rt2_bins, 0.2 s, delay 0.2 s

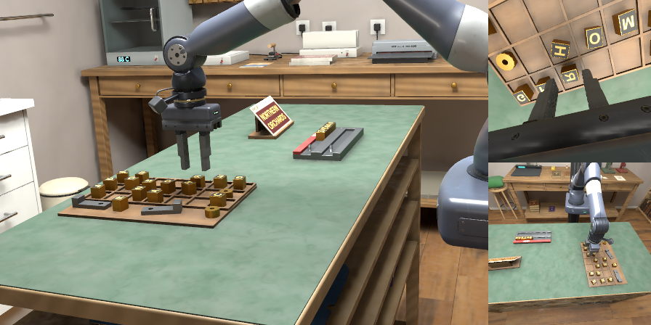R 656 74 918, -1 0 -100, 100 5 -1, 36. Base. Camera 13 1096 1243, 45 -86 -26, -89 -45 -6

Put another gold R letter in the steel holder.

0 128 128 123 128 128 128 171 128 128 128
